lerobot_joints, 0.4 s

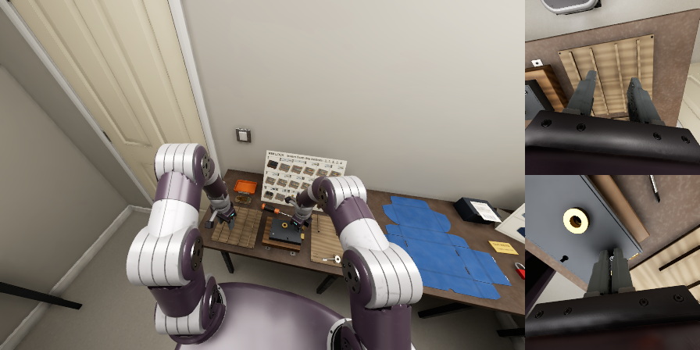R joints -18 41 33 78 -1 29 137, 465 -57 976, 0 -1 -100, 88 -48 0, 7. L joints 13 15 39 103 1 22 -33, 379 261 1046, 0 -1 -100, 33 94 -1, 46. Torso joints 867. Base. Camera 23 18 1746, 69 15 -70, 22 -98 0
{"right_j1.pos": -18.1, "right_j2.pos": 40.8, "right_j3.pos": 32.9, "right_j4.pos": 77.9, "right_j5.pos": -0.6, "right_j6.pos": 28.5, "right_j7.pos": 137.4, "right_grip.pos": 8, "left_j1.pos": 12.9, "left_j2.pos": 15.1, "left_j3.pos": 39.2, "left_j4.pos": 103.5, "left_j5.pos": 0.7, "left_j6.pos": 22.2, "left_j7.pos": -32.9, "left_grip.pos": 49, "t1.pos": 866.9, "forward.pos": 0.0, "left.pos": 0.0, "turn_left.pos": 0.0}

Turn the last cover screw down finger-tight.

{"right_j1.pos": -18.1, "right_j2.pos": 40.7, "right_j3.pos": 33.0, "right_j4.pos": 78.0, "right_j5.pos": -0.3, "right_j6.pos": 28.3, "right_j7.pos": 165.8, "right_grip.pos": 24, "left_j1.pos": 12.9, "left_j2.pos": 15.1, "left_j3.pos": 39.2, "left_j4.pos": 103.5, "left_j5.pos": 0.7, "left_j6.pos": 22.2, "left_j7.pos": -32.9, "left_grip.pos": 49, "t1.pos": 866.9, "forward.pos": 0.0, "left.pos": 0.0, "turn_left.pos": 0.0}
